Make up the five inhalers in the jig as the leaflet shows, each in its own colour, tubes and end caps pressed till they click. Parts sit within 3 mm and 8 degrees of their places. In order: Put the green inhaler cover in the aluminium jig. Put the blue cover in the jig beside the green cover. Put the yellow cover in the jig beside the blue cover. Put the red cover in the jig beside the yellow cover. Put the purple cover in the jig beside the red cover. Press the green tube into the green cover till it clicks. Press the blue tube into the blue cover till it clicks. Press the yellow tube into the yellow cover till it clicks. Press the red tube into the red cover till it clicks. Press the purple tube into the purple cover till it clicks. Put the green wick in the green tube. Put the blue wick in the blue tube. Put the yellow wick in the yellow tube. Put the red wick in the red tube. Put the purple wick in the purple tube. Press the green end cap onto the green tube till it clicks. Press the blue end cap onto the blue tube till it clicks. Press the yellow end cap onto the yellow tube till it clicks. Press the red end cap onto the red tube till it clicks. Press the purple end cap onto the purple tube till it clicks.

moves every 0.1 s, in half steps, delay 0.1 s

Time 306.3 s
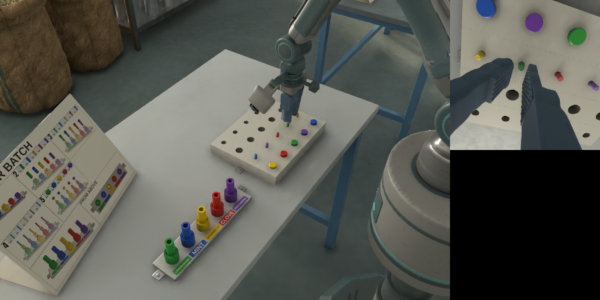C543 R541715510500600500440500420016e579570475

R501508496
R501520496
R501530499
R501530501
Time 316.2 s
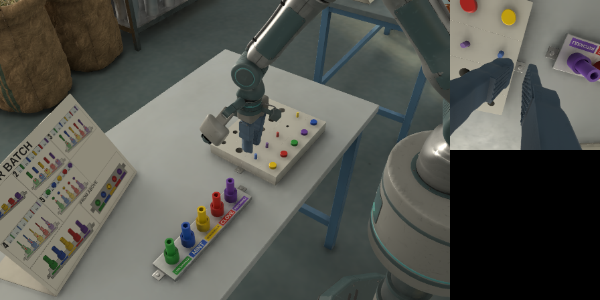C543 R511706469499600499441498420016e567566448

R521544528
R510534512
R504518501
hold
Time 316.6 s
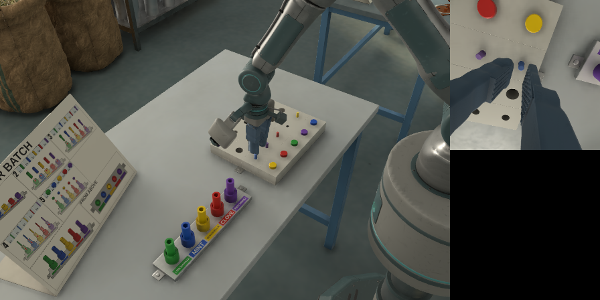C543 R515715474500600500440500420016e564571454

hold
hold
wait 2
R500498497
hold
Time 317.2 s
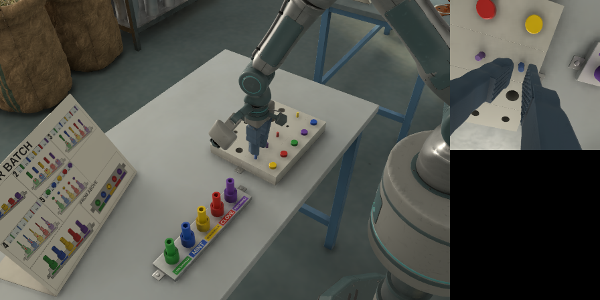C543 R515715474500600500440500420016e564571454

hold
hold
R500508500
R500520500
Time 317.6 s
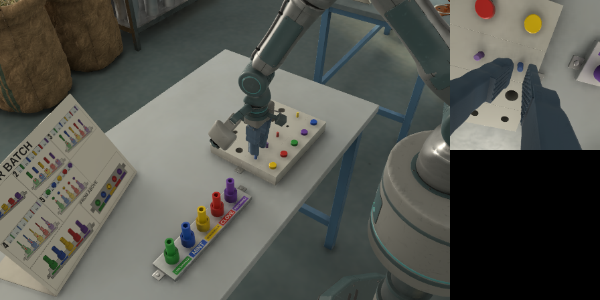C543 R514715474500600500440500420016e563571454

R501528501
R504530501
R504522501
R504512501
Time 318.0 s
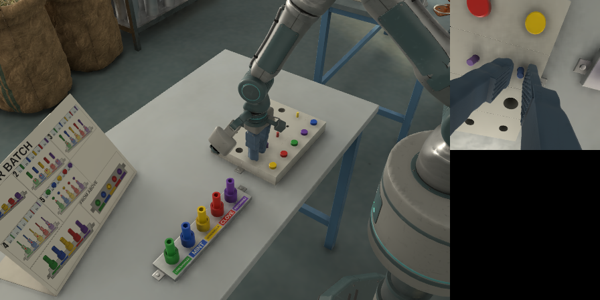C543 R514722474500600500440500420016e560575456

hold
hold
R501498499500500500490
hold
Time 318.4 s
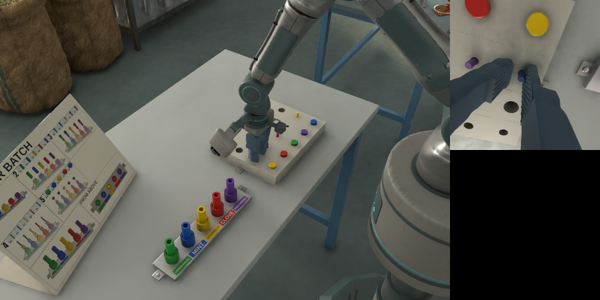C543 R515722475500600500440500420016e560575456

hold
hold
hold
R503496500500500500497
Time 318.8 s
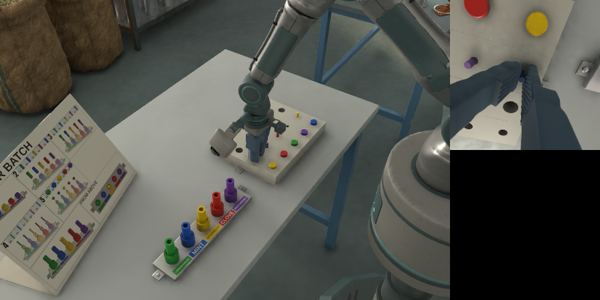C543 R514722474500600500440500420007e560575456

hold
hold
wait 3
R504496501
hold
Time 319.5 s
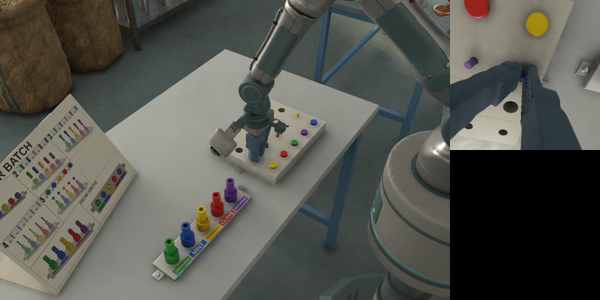C543 R515722474500600500440500420007e560575456

hold
hold
R503482500
R503464500
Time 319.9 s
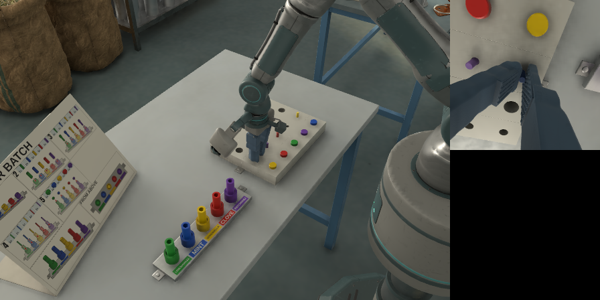C543 R515722474500600500440500420006e560574456

R501438499
R498420493
R484410474
R469418449497500500500
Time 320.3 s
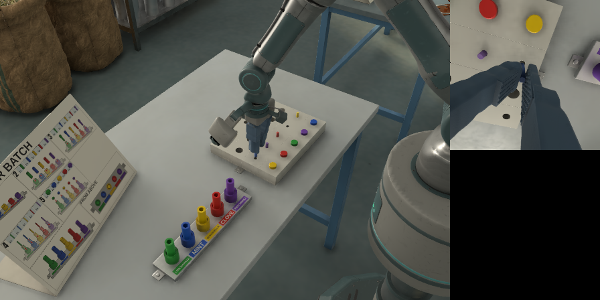C543 R514708474500600500440500420006e568566451

R451444424
R442472410
R436490401497498500500
R436496401
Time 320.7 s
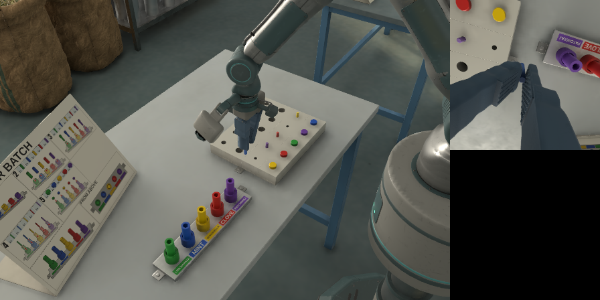C543 R504698457500600499440499420006e567565441

R438498403
R438498403497500503500
R438498403
R438498403496500502500
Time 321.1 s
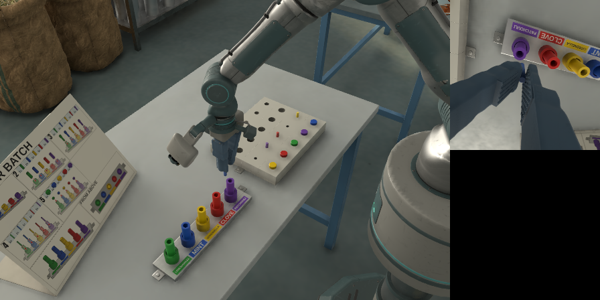C543 R490698437499600498441498420006e560570431

R438498403496500502500
R439498404
R445500412497500503500
R453504425
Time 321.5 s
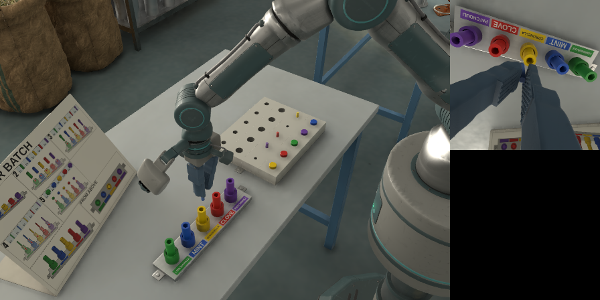C543 R477698416499600497440497420006e553577421

R467508447496500502500
R479510467
R491506486
hold
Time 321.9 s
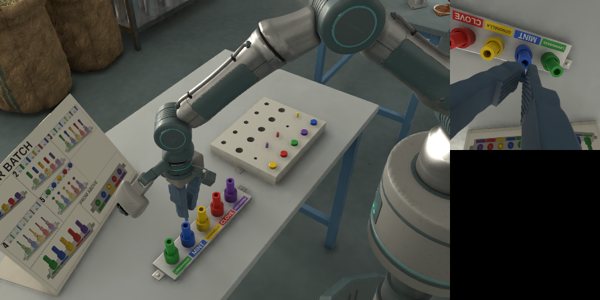C543 R470700406499600496440496420006e549581418

hold
hold
hold
hold
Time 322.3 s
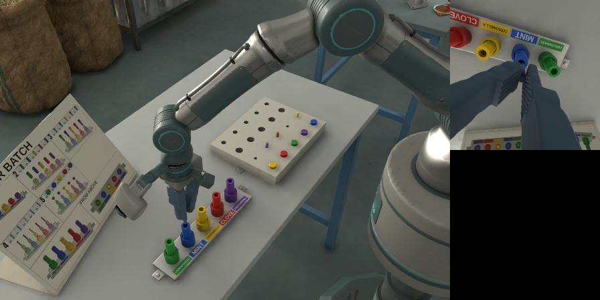C543 R470701405499600495441495420006e549582418

R503498503
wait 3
R503506500
R503514500
R503518500503500500500
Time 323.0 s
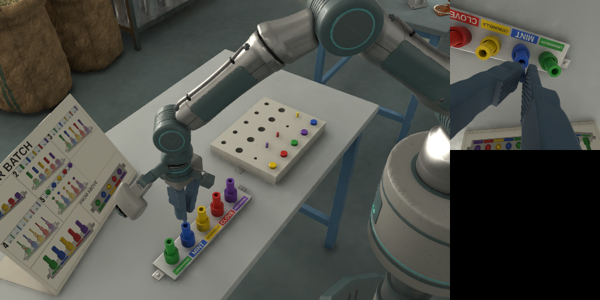C543 R470702406499600495441495420006e548583418

R501516501
R501522501500500500500
R503530503
R503526503
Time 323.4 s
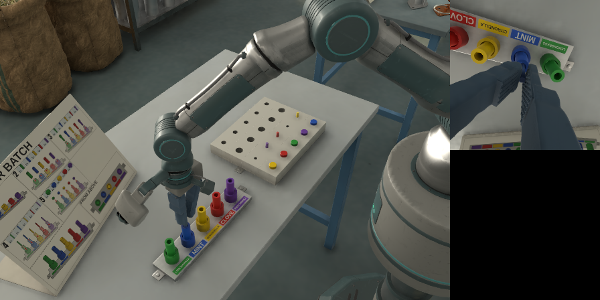C543 R469707406499600496440496420006e546586417

R504514501
hold
hold
hold
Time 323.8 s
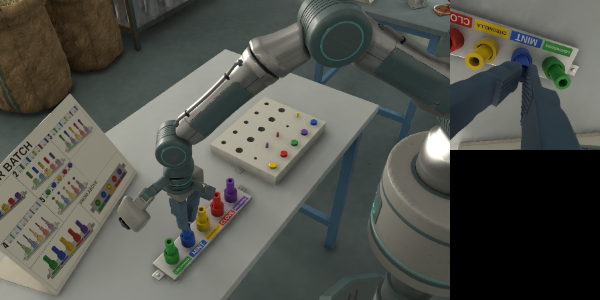C543 R470710406499600496440496420006e545586417

R501498501500500500510
hold
hold
hold
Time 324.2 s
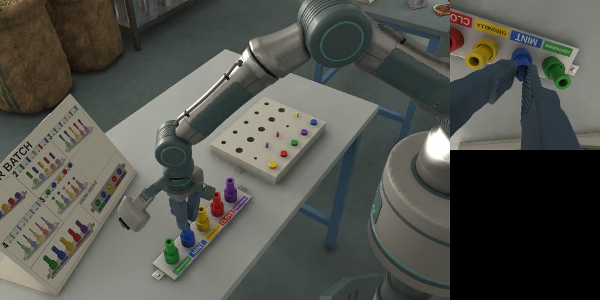C543 R470710406499600496440496420016e545587417

hold
hold
R507480507
R515464517
R532462544
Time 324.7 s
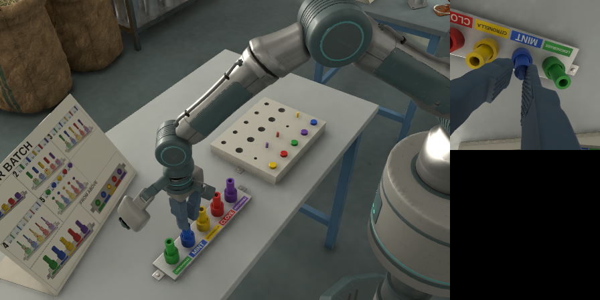C543 R470708406499600496441496420016e547584418

R550472569
R562484589
R566492593503500500500
R568498594
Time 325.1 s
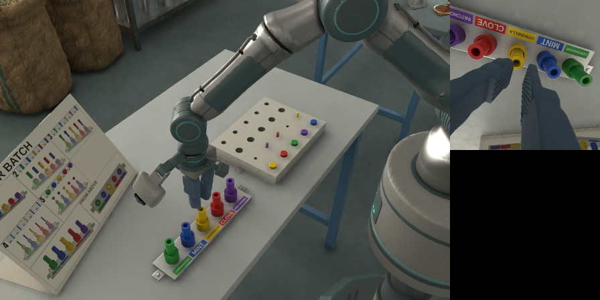C543 R479704419498600496441496420016e552577424

R568498594
R569498596
R569496596
R568496594
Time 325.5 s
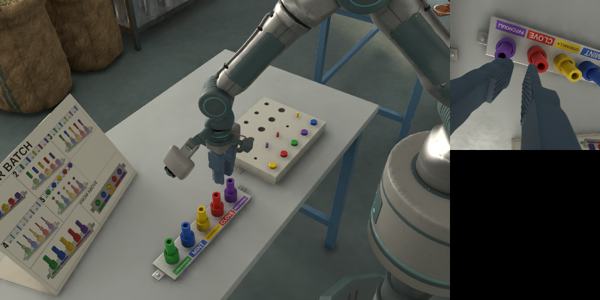C543 R494704441498600497441496420016e561569437

R568498594503500497500
R566498596
R569498596
R569498596
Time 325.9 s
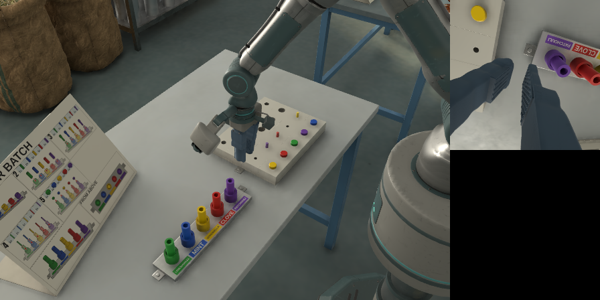C543 R508704462499600497441497420016e568565447

R568498594504502498500
R565498594
R568498594
R568498594
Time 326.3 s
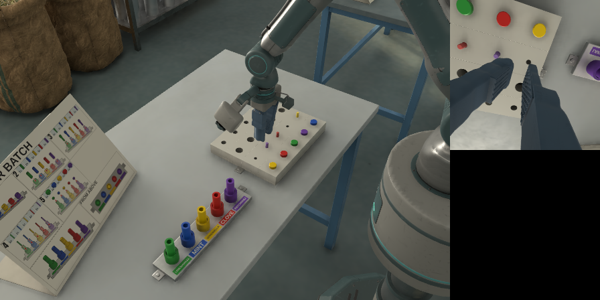C543 R522704482499600498440498420016e575563457

R568498594
R566498596504500498500
R566498596
R566504593
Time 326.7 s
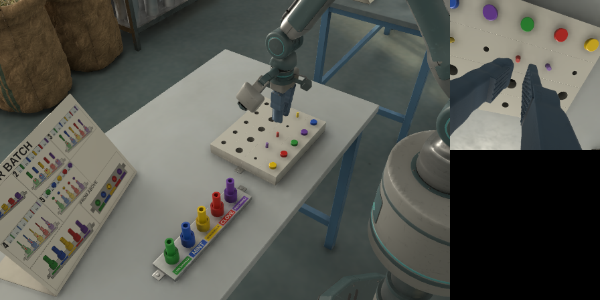C543 R536704502499600499440498420016e582563467

R565512589
R555528576
R541542558
R524546533
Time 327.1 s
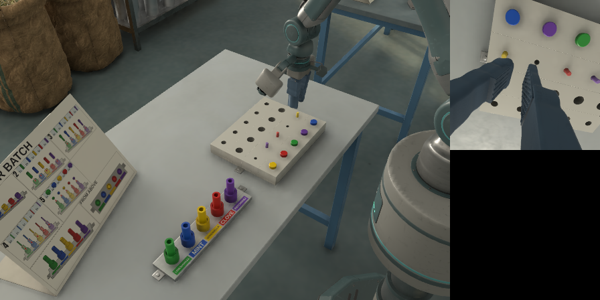C543 R548708519499600499440498420016e586568478

R509536514
R501518501
hold
hold
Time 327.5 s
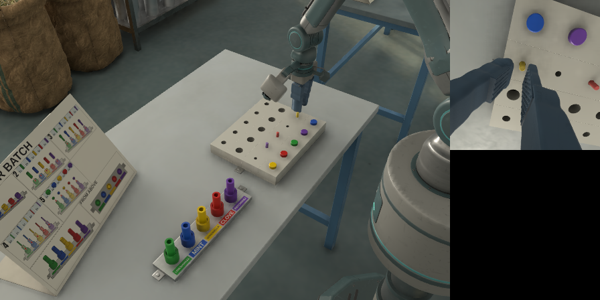C543 R550715523500600499440499420016e584571482

hold
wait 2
R500498497
R500498494
R500498494
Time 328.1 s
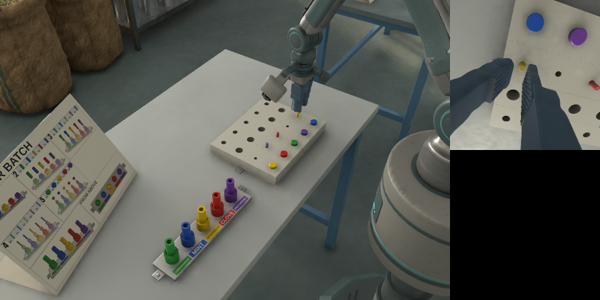C543 R550715523500600499440499420016e584571482

hold
hold
R500508497
R501520496
R503530497
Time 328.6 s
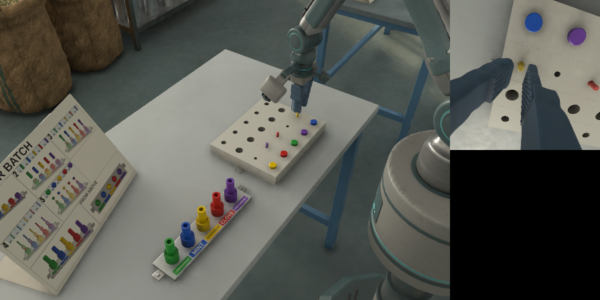C543 R550715522500600500440499420016e584571482

R504530498
R503520500
R503510500
hold
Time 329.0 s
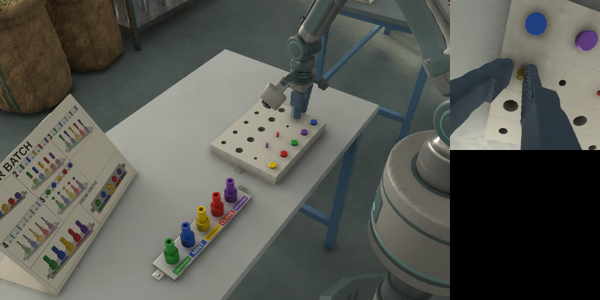C543 R550722522500600499440499420016e581576485

hold
R501498499501500499490
hold
hold
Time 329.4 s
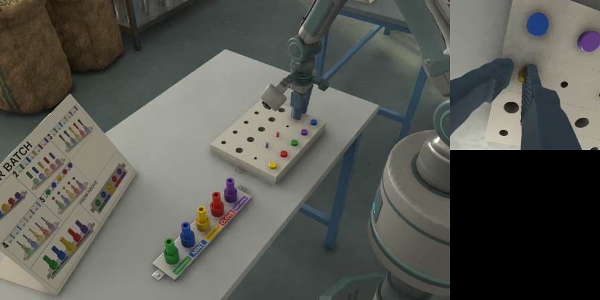C543 R550722523500600500440500420016e581576485

hold
hold
hold
R501482499501500501497
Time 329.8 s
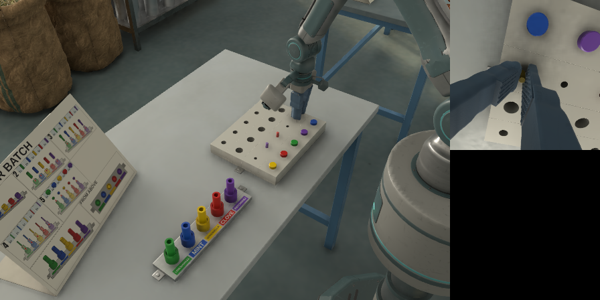C543 R550722523500600500440500420007e581576485

R500464497
R501438496
R500420492
R485412475
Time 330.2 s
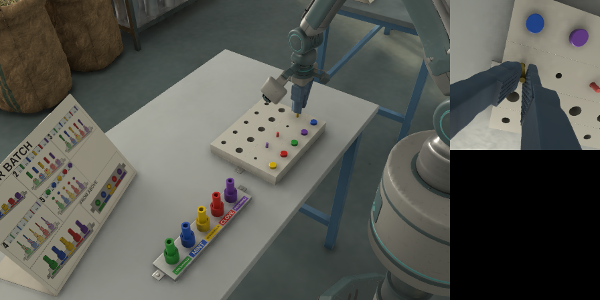C543 R550711522499600500440500420006e586569479

R469418451499500499500
R453442428497500500500
R441468414
R436488407
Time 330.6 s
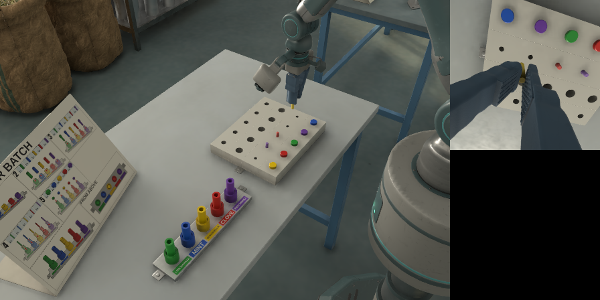C543 R541699509499600500440500420006e586561467

R436496404497500500500
R438498403
R438498403
R436498404
